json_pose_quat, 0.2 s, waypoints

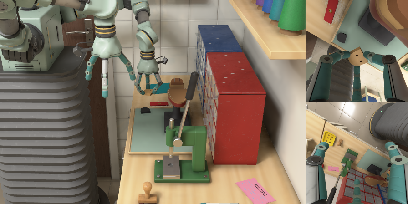R 372 -383 380, 0 0 -100, 0 100 0, 142, tips 0 -82 147, 71 41 147, -71 41 147. L 476 36 154, 1 0 -100, 91 -42 0, 38, tips 0 27 146, 24 -14 146, -24 -14 146. Base. Camera 544 -1474 868, -3 89 -46, 100 3 -1
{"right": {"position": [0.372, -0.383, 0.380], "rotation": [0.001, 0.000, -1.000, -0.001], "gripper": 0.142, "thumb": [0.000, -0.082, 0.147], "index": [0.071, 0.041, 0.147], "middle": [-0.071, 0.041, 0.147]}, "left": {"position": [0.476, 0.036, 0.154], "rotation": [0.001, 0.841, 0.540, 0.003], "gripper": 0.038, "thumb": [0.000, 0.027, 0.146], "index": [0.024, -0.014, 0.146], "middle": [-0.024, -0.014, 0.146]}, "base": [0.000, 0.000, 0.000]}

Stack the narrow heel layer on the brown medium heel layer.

{"left": {"position": [0.497, 0.042, 0.230], "rotation": [-0.001, 0.957, 0.289, 0.002], "gripper": 0.024, "thumb": [0.000, 0.015, 0.141], "index": [0.008, -0.005, 0.140], "middle": [-0.008, -0.005, 0.139]}}
